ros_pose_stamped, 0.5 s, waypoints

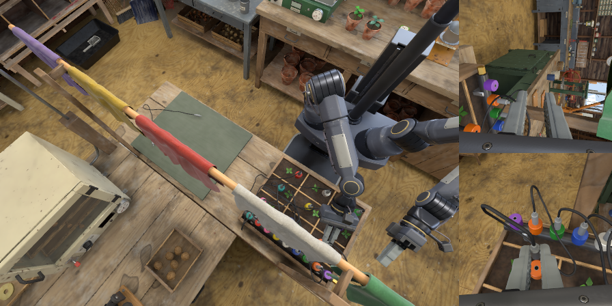R 611 113 190, 73 25 -64, 32 -95 0, 11. L 583 250 266, 94 -13 -32, 31 -13 94, 20. Base. Camera 787 -132 1018, -28 -26 -92, -58 81 -5
right_pose: {position: {x: 0.6106, y: 0.1130, z: 0.1897}, orientation: {x: -0.892, y: -0.149, z: -0.421, w: 0.068}}
right_gripper: {position: 0.0107}
left_pose: {position: {x: 0.5828, y: 0.2502, z: 0.2655}, orientation: {x: 0.636, y: 0.508, z: 0.400, w: 0.422}}
left_gripper: {position: 0.0196}
base: {forward: 0.0000, left: 0.0000, turn_left: 0.000}

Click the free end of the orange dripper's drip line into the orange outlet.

right_pose: {position: {x: 0.6109, y: 0.1148, z: 0.1820}, orientation: {x: -0.895, y: -0.149, z: -0.415, w: 0.069}}
right_gripper: {position: 0.0000}
left_pose: {position: {x: 0.5486, y: 0.3015, z: 0.2688}, orientation: {x: 0.336, y: 0.705, z: 0.331, w: 0.530}}
left_gripper: {position: 0.0202}
base: {forward: 0.0000, left: 0.0001, turn_left: 0.000}
